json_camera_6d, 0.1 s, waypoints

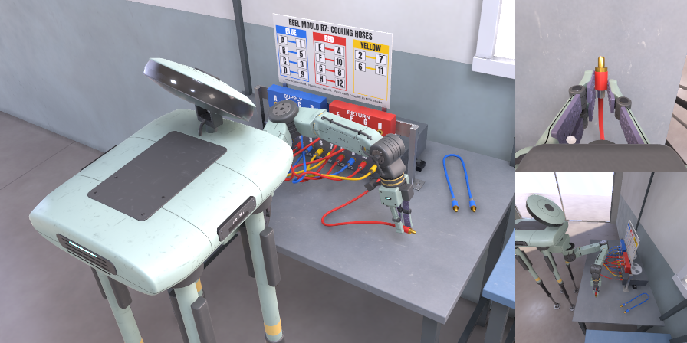R 405 148 1594, 28 83 48, -56 55 -62, 16. Base. Camera 1210, -11 -79 -60
{"arm": {"position": [0.405, 0.148, 1.594], "rotation": [0.778, 0.101, -0.620, -0.565, 0.545, -0.620], "gripper": 0.016}, "base": [0.000, 0.000, 0.000]}

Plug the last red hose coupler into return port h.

{"arm": {"position": [0.387, 0.069, 1.585], "rotation": [0.922, -0.098, -0.375, -0.244, 0.607, -0.757], "gripper": 0.000}, "base": [0.000, 0.000, 0.000]}
